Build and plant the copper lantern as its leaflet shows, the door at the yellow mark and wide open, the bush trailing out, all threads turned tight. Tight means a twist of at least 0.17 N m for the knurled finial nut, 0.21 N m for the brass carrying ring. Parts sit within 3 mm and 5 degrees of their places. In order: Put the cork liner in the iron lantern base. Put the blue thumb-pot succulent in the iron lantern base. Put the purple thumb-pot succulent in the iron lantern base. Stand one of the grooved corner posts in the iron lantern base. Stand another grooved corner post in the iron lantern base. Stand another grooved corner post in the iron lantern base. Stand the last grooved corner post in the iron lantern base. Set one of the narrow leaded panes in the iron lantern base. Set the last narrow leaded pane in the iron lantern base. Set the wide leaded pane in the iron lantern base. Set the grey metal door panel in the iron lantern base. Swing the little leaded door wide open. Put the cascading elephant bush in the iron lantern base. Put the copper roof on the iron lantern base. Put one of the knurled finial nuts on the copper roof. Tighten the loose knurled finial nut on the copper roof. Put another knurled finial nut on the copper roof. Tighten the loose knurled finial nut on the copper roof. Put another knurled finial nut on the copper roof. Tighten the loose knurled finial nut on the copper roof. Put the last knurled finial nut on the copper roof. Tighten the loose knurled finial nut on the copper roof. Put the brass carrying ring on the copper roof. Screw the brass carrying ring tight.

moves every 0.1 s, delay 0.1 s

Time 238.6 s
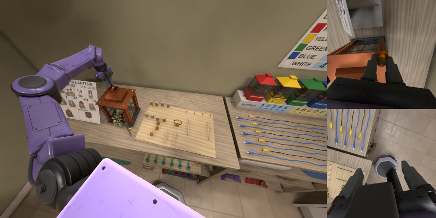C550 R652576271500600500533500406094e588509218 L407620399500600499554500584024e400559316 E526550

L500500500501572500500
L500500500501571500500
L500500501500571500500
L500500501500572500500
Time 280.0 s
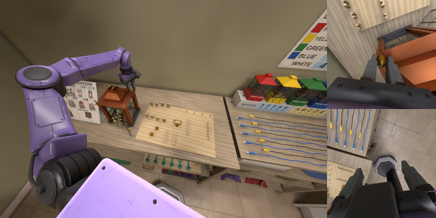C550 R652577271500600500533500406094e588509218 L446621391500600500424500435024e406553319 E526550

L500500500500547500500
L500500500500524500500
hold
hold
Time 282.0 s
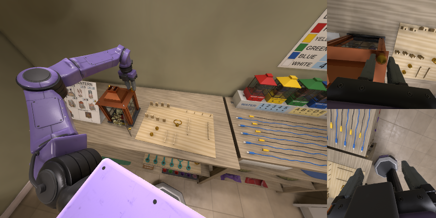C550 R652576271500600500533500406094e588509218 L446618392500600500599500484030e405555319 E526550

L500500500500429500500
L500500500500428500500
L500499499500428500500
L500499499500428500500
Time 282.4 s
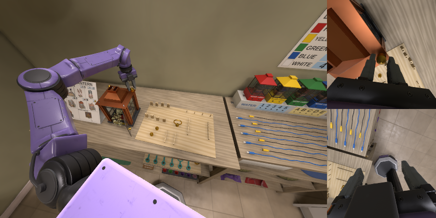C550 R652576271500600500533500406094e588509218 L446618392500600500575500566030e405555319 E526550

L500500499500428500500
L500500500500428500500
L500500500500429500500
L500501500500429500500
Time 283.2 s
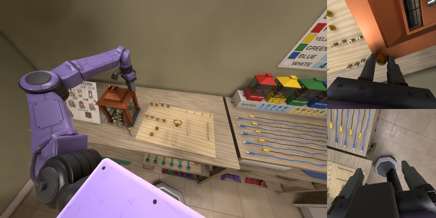C550 R652576271500600500533500406094e588509218 L446619391500600500420500560030e404558319 E526550

hold
hold
L500499499500499500500
hold
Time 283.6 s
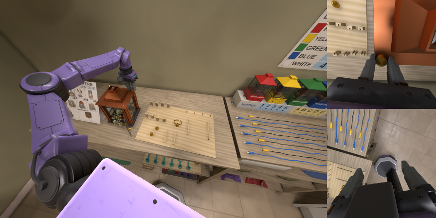C550 R652576271500600500533500406094e588509218 L446620391501600500406500533030e404559319 E526550

hold
L500500500500525500470
L500500500500549500500
L500500500500567500500
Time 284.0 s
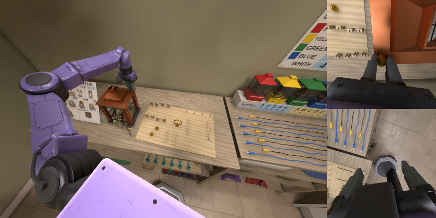C550 R652576271500600500533500406094e588509218 L446620391500600500412500547023e404558319 E526550

L500500500500571500500
L500500500500572500500
L500500500500572500500
L500500500500572500500
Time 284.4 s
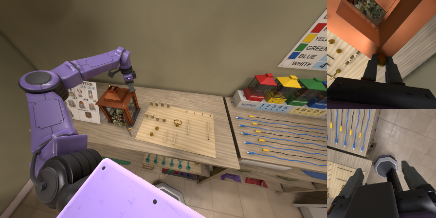C550 R652576271500600500533500406094e588509218 L446620391500600500479500598023e404557319 E526550

L500500500500572500500
L500500499500572500500
L500500499501571500500
L500500499501571500500
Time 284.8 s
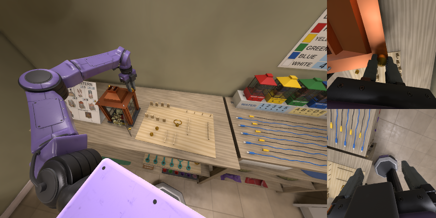C550 R652576271500600500533500406094e588509218 L446620391500600499563500578023e405556319 E526550

L500500499500572500500
L500500499500572500500
L500500499500572500500
L500500499500572500500
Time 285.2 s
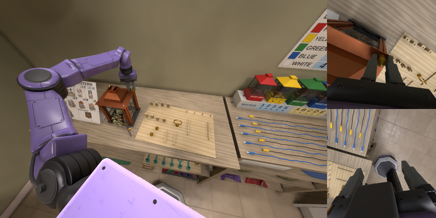C550 R652576271500600500533500406094e588509218 L446620391500600500600500501023e405555319 E526550

L500500499500572500500
L500500499500571500500
L499500499500571500500
L499500499500572500500
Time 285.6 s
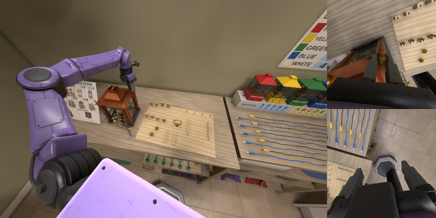C550 R652577271500600500533500406094e588509218 L446620391500600500564500423023e406554319 E526550

L499500499500572500500
L499500499500572500500
L499500500500572500500
L499500500500572500500
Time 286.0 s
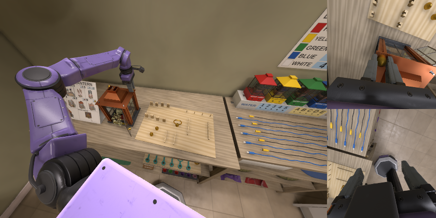C550 R652577271500600500533500406094e588509218 L446620391500600500481500402023e406554318 E526550

L499500500500571500500
L499500500501571500500
L499500500501568500500
L499500500500548500500
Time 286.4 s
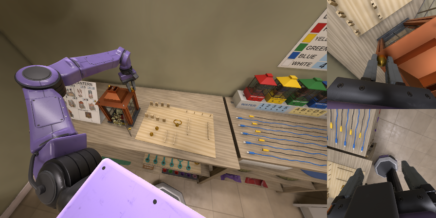C550 R652577271500600500533500406094e588509218 L446620391500600500412500452023e406553319 E526550

hold
hold
hold
L500500500500500500500
L500500500500496500510
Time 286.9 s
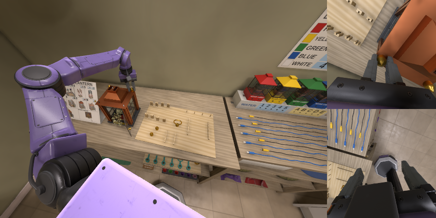C550 R652577271500600500533500406094e588509218 L446620391500600500402500482023e406553319 E526550

L500499500500476500507
L500498500500453500500
L500498500500437500500
L500498500500431500500
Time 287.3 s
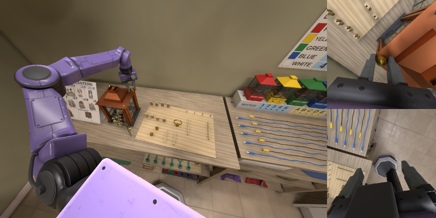C550 R652576271500600500533500406094e588509218 L446620391500600500414500449030e406553318 E526550

L500497500500430500500
L500496500500430500500e498504500
L500496500500430500500
L500497500500430500500
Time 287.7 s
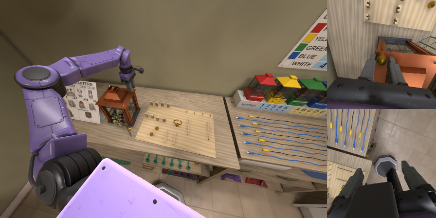C550 R652576271500600500533500406094e588509218 L446619391500600500483500401030e406553318 E526550

L500498501501430500500
L500499500500430500500
L500499500500430500500
L500500500500430500500
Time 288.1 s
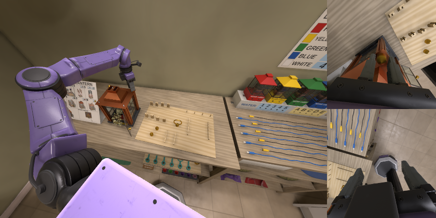C550 R652576271500600500533500406094e588509218 L446618391500600500564500423030e405554318 E526550

L500500500500430500500
L500501499500430500500
L500502499500430500500
L500504500500430500500
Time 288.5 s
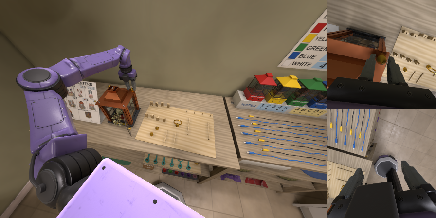C550 R652576271500600500533500406094e588509218 L446618391500600500600500499030e405555319 E526550

L500506500500430500500
L500507500500434500500
L500505500500454500500
L500502500500477500500
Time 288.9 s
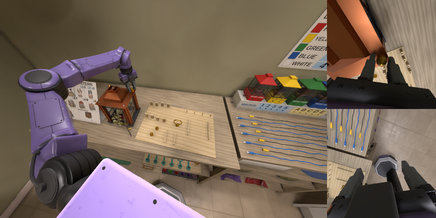C550 R652576271500600500533500406094e588509218 L446620391500600500568500573030e405556319 E526550

L500500500500493500500
hold
hold
L500500500500523500470
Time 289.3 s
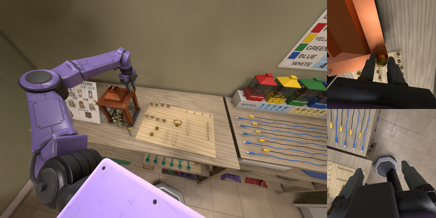C550 R652576271500600500533500406094e588509218 L446621391500600500558500581030e405557319 E526550

L500500500500545500500
L500500500500561500500
L500500500500564500500
L500500500500565500500
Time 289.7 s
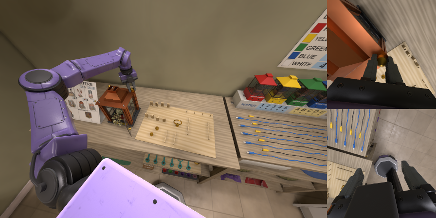C550 R652576271500600500533500406094e588509218 L446621391500600500591500541023e405556319 E526550

L500500500500565500500
L500500500500565500500
L500500500500565500500
L500500500500565500500
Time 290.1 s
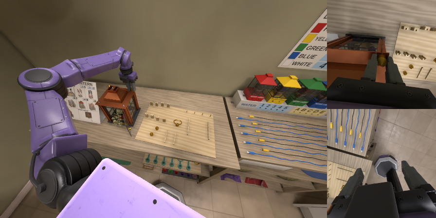C550 R652576271500600500533500406094e588509218 L446621391500600500593500462023e405555319 E526550

L500500500500565500500
L500500500500565500500
L500500500501564500500
L500500500500556500500
